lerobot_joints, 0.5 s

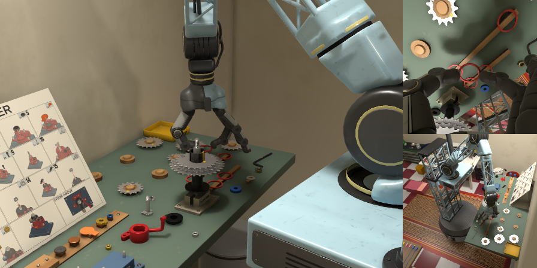R joints -8 39 -35 114 33 37 81, 613 -207 78, -2 -3 -100, -62 -78 3, 32, tips 0 -29 158, 30 104 171, 0 26 160, -30 103 172. Torso joints 510. Camera -206 791 618, 60 -72 -36, -77 -64 0
{"j1.pos": -7.8, "j2.pos": 39.0, "j3.pos": -34.8, "j4.pos": 114.4, "j5.pos": 32.8, "j6.pos": 37.3, "j7.pos": 80.5, "grip.pos": 21, "thumb_x.pos": 0.0, "thumb_y.pos": -28.9, "thumb_z.pos": 157.9, "index_x.pos": 30.3, "index_y.pos": 103.8, "index_z.pos": 171.4, "middle_x.pos": 0.0, "middle_y.pos": 26.1, "middle_z.pos": 160.3, "ring_x.pos": -30.3, "ring_y.pos": 103.1, "ring_z.pos": 171.7, "t1.pos": 510.5}

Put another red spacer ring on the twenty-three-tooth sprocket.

{"j1.pos": -9.8, "j2.pos": 26.6, "j3.pos": -31.0, "j4.pos": 120.8, "j5.pos": 18.9, "j6.pos": 36.6, "j7.pos": 57.4, "grip.pos": 11, "thumb_x.pos": 0.0, "thumb_y.pos": -24.2, "thumb_z.pos": 155.7, "index_x.pos": 30.3, "index_y.pos": 103.4, "index_z.pos": 171.6, "middle_x.pos": 0.0, "middle_y.pos": 18.6, "middle_z.pos": 157.0, "ring_x.pos": -30.3, "ring_y.pos": 103.6, "ring_z.pos": 171.5, "t1.pos": 510.4}
